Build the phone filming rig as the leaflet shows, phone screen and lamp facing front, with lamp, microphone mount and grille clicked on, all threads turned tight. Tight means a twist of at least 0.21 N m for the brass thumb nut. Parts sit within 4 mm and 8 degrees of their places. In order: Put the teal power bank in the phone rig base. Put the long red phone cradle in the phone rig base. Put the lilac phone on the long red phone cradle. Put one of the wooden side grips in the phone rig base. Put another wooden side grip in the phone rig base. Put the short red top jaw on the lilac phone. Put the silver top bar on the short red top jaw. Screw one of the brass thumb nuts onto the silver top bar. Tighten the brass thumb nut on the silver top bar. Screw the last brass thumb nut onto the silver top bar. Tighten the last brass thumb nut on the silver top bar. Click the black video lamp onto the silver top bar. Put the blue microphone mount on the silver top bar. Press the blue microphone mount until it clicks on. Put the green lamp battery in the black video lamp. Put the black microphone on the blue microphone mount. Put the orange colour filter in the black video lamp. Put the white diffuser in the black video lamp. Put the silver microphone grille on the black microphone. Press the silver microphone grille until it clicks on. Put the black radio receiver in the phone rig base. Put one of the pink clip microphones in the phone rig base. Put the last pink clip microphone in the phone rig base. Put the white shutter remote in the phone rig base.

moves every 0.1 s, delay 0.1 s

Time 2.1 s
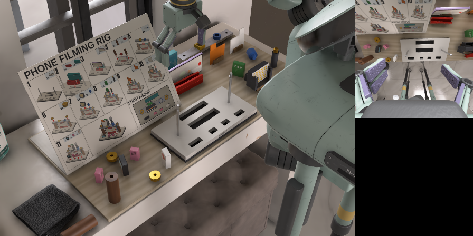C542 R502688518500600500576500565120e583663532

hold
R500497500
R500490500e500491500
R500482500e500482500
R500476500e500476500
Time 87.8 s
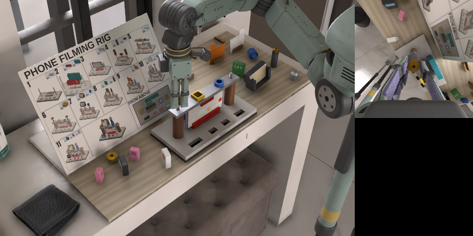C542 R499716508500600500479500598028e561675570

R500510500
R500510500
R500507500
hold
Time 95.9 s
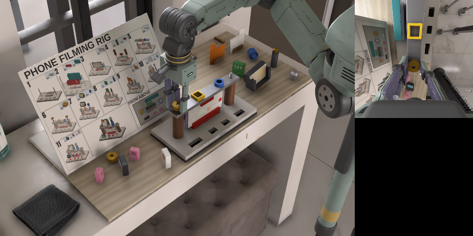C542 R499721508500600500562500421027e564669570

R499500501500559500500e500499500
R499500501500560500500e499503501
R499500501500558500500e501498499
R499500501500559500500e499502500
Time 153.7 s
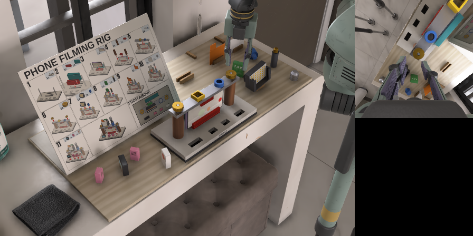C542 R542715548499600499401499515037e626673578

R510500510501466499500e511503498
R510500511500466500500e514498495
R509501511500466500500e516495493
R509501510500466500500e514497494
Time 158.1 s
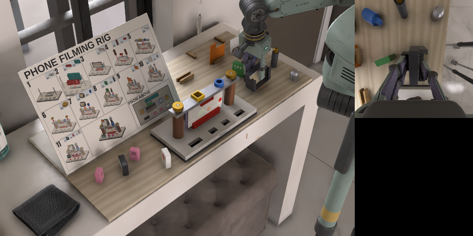C542 R560740568513598513568501426037e641673573

R500500500500500500473
hold
hold
hold
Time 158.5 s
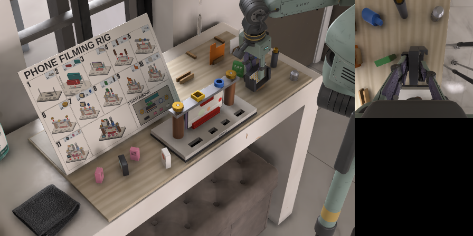C542 R560740568513598513568501426032e641673573

hold
hold
hold
hold
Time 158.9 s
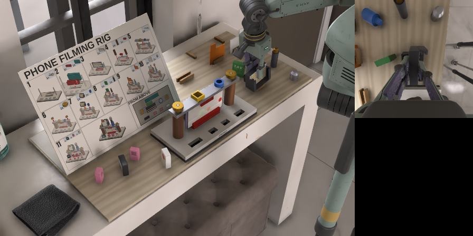C542 R560740568513598513568501426020e641673573

hold
hold
R500489500
R500477500
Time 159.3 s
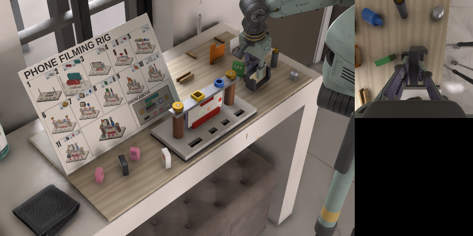C542 R560740568513598513568500426020e641673573

R500461500
R500452500
R498448499
R496451496
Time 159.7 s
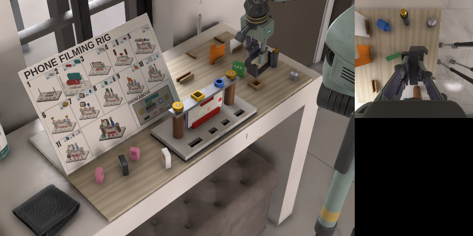C542 R560723568513598513568501426020e642668570

R490458490499500500500
R483466483498500501500
R476476476498500502500
R469482470498500502500e466496512
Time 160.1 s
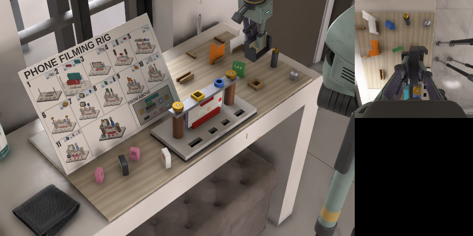C542 R555707563512599511568500426020e638660568

R465489465497500503500e460499514
R462492463497500503500e457497511
R462493462497500503500e454500510
R462493462497500504500e452504510
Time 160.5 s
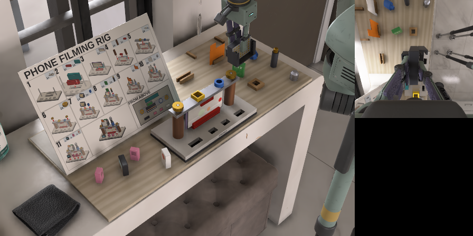C542 R541702549509599508568500426020e622657572

R462493461496500504500e449508509
R462494462496500504500e451503503
R462494462497500503500e453499498
R464495464497500503500e453503497
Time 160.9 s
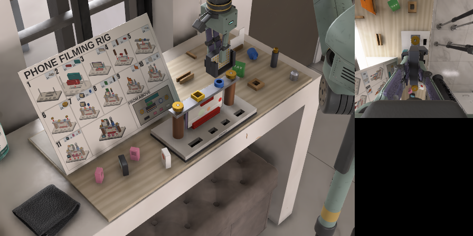C542 R525700533504600503568500426020e601659575

R469501468497500503500e458508498
R476509477498500503500
R486515487
R496517495
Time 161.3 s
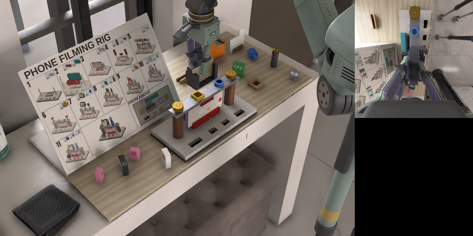C542 R513701521501600500568500426020e584660573

R500513500
hold
hold
hold
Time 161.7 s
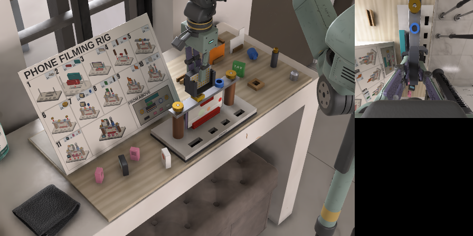C542 R512705520500600500568500426020e583662574

R501501500
R501504500
R501507500
R501509500
R500506500
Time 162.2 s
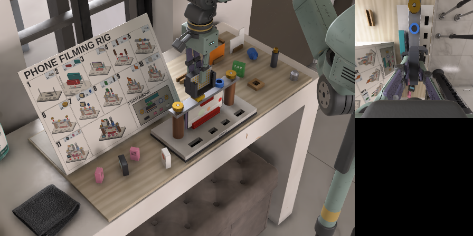C542 R513707520500600500568500426020e583662574

hold
R500500500
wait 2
R500503500
R500507500
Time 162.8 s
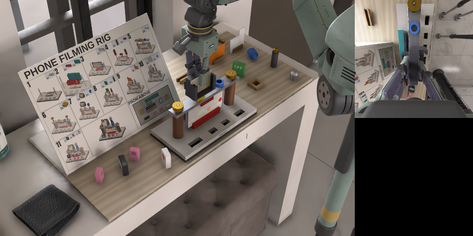C542 R513708520500600500568500426020e583663574

R500509500
R500509500
R500512500
R500515500
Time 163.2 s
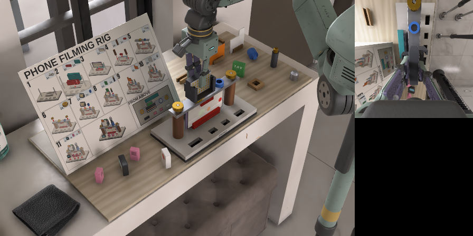C542 R513710520500600501568501426020e583664575

hold
hold
R501511501
R501506501
R501502501
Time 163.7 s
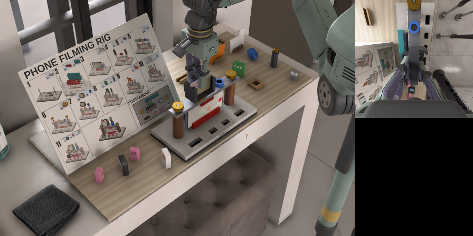C542 R513710520500600501568501426020e583664575

R501499501
R500498501
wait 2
R501498501499500500511
hold
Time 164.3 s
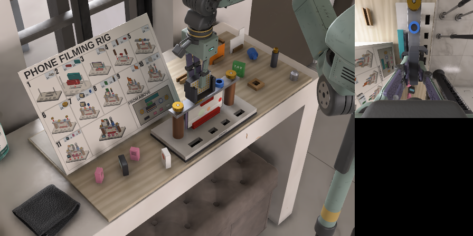C542 R513710520500600501568501426020e583664575

hold
R500500500500500500500
hold
hold
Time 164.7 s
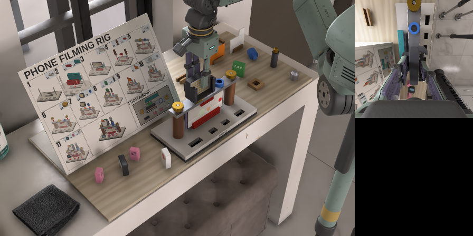C542 R513710521500600500567500426031e584664575

hold
R500488500
R500477501
R504471507501505499500
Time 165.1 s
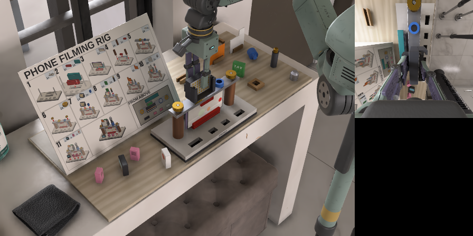C542 R513708520500600500567500426031e584663574

R509474516502510498520
R515484528502518497500
R520497537503524495500
R524508544503528493500
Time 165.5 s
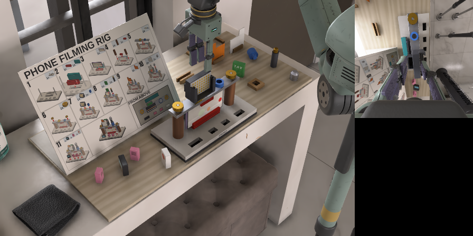C542 R516698526502600502557500418037e589658573

R526513548503531492500
R527515549502532492500
R527516549502532492500
R526516548501531492500
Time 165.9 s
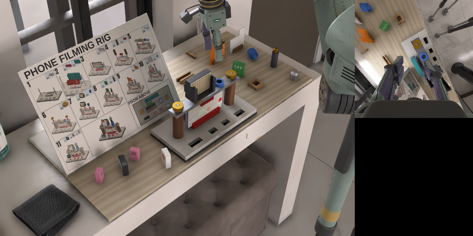C542 R527703546513599502517500401051e603657574

R527515548500531492500
R526515548499531492500
R527515549498532492500
R527516549497532492500
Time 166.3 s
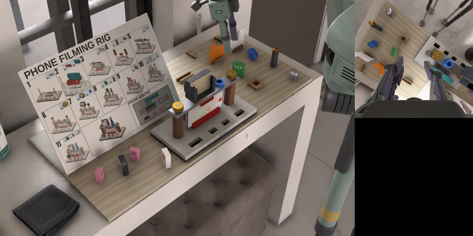C542 R538709565524597493473500404051e613658574

R527516548496532493500
R526516548496532493500
R526516548495532494500
R524515546495530495500
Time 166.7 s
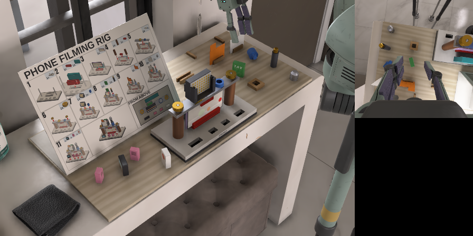C542 R547715583527594477437499423051e619662575

R524516546495530496500
R521519540495526497500
R517523533495522498500
R512528524497516498500
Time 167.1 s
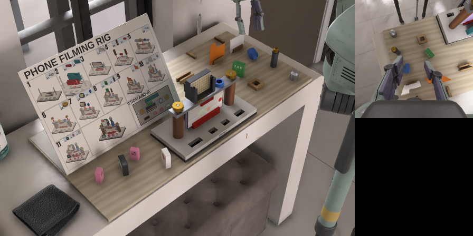C542 R559722604517589457408499461051e622669578

R508533518498511499500
R504533509499505500500
R501529504500502500500
R500518500
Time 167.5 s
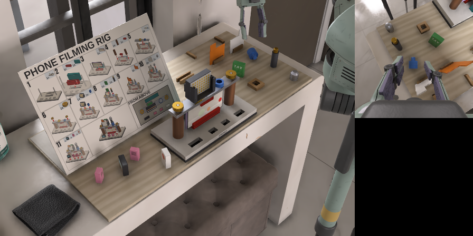C542 R563735612511586450402500478051e622678581

hold
hold
hold
R500509500
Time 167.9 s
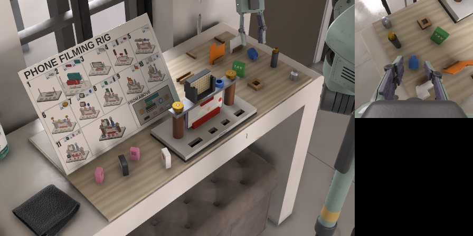C542 R563740612511586451402500478051e623680581

R501519500500499500500
R501525500
R500522500
R500514500
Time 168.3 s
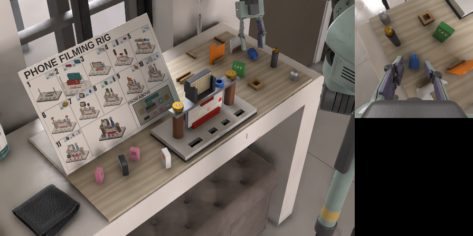C542 R563746612511586451403500478051e623683582

hold
R500501500
R500500500501500500471
hold
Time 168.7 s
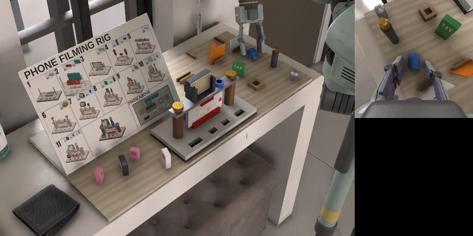C542 R563749612511586451403500478051e623685582

R500499500500500500500
hold
hold
hold
